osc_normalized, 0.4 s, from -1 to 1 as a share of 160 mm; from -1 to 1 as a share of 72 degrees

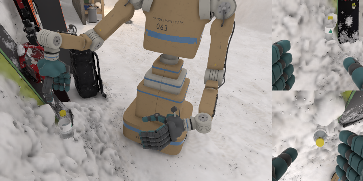R 601 -422 612, 10 -8 -99, -92 -40 -6, 86, tips 0 -58 181, 43 54 184, 14 54 184, -14 54 184, -43 54 184. L 528 59 498, 32 -91 -28, -94 -34 1, 110, tips 0 70 180, 43 -66 184, 14 -66 184, -14 -66 184, -43 -66 184. Camera 1102 227 1112, -77 -32 -55, -41 91 5

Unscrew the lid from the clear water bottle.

[0.005, 0.000, -0.209, 0.000, 0.000, 0.000, -0.11, 0.000, 0.000, 0.000, 0.000, 0.000, 0.000, 0.000, 0.000, 0.000, 0.000, 0.000, 0.000, 0.000, 0.000, 0.000, 0.002, -0.001, -0.210, 0.000, 0.000, 0.000, -0.41, 0.000, 0.000, 0.000, 0.000, 0.000, 0.000, 0.000, 0.000, 0.000, 0.000, 0.000, 0.000, 0.000, 0.000, 0.000]
